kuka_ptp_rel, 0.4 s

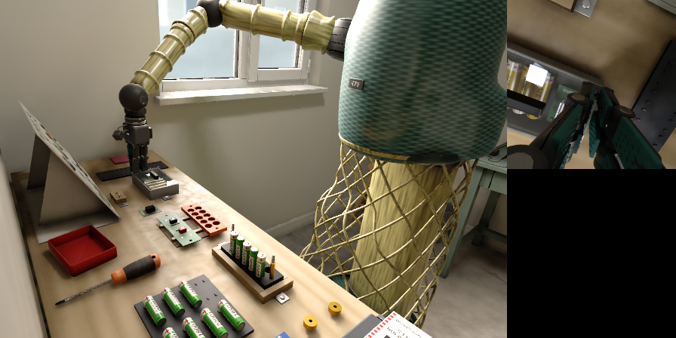R joints 105 44 43 92 -79 -53 -159, 780 -341 60, 1 -1 -100, 34 -94 1, 8. Torso joints 749. Base. Camera 872 729 484, -41 -83 -38, -91 42 6

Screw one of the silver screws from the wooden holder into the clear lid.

PTP_REL {A1 -0.18, A2 -0.11, A3 -0.05, A4 -0.13, A5 -0.01, A6 0.16, A7 0.01}
GRIP(0.0)
